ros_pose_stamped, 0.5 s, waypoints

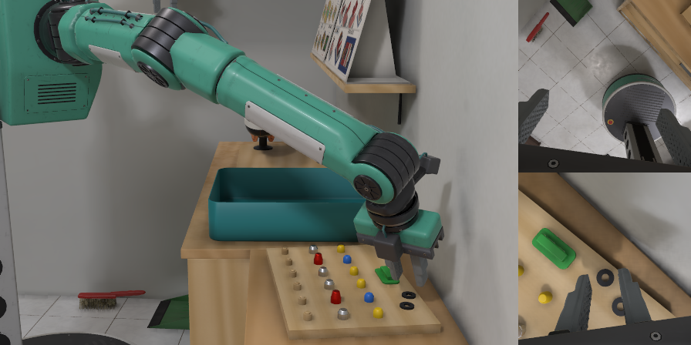R 319 -928 54, 46 17 -87, 35 -94 0, 28. L 552 371 437, 0 0 -100, 0 -100 0, 110. Base. Camera -349 -1545 431, 53 81 -24, 84 -55 0
right_pose: {position: {x: 0.3194, y: -0.9284, z: 0.0541}, orientation: {x: -0.952, y: -0.170, z: -0.250, w: 0.046}}
right_gripper: {position: 0.0280}
left_pose: {position: {x: 0.5520, y: 0.3707, z: 0.4372}, orientation: {x: -1.000, y: 0.000, z: 0.001, w: 0.000}}
left_gripper: {position: 0.1100}
base: {forward: 0.0000, left: 0.0000, turn_left: 0.000}

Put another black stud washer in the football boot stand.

right_pose: {position: {x: 0.3261, y: -0.9260, z: 0.0456}, orientation: {x: -0.952, y: -0.170, z: -0.251, w: 0.046}}
left_pose: {position: {x: 0.5515, y: 0.3708, z: 0.4375}, orientation: {x: -1.000, y: 0.000, z: 0.000, w: 0.000}}
